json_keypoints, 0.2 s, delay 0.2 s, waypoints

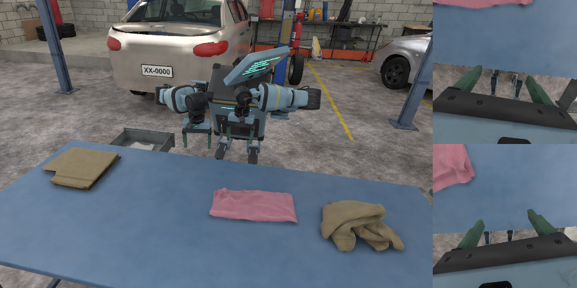R 592 -111 989, -1 1 -100, 17 -99 -1, 94. L 491 62 989, 4 0 -100, -9 -100 0, 95. Base. Camera 1548 173 1588, -84 -17 -51, -22 98 2
{"right": {"points": [593.1, -111.6, 1109.2, 582.8, -54.8, 989.6, 601.7, -167.2, 988.8]}, "left": {"points": [485.7, 62.4, 1108.8, 485.8, 5.4, 988.6, 496.2, 119.5, 989.1]}, "base": [0.0, 0.0, 0.000]}

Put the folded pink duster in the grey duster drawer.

{"right": {"points": [592.6, -111.3, 1109.6, 581.8, -54.6, 989.9, 602.4, -166.7, 989.3]}, "left": {"points": [485.1, 61.6, 1108.6, 485.5, 5.1, 988.3, 495.2, 119.2, 989.2]}, "base": [27.2, 34.1, -0.002]}
